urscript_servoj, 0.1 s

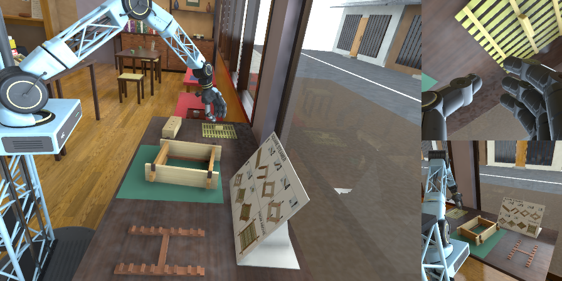R joints -28 49 0 83 -19 30 4, 845 371 142, 36 1 -93, 72 64 29, 27, tips 0 -26 176, 30 24 178, 0 24 178, -30 24 178. Torso joints 544. Camera 479 -937 663, 23 86 -45, 97 -21 9
servoj([-0.4903, 0.8590, 0.0058, 1.4455, -0.3384, 0.5279, 0.0688])
rq_move(209)
set_thumb([0.000, -0.026, 0.176])
set_index([0.030, 0.024, 0.178])
set_middle([0.000, 0.024, 0.178])
set_ring([-0.030, 0.024, 0.178])
set_torso([0.544])

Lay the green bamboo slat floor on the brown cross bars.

servoj([-0.4205, 0.9545, 0.1555, 1.2403, -0.3710, 0.7128, -0.2266])
set_middle([0.000, 0.025, 0.178])
set_ring([-0.030, 0.025, 0.178])
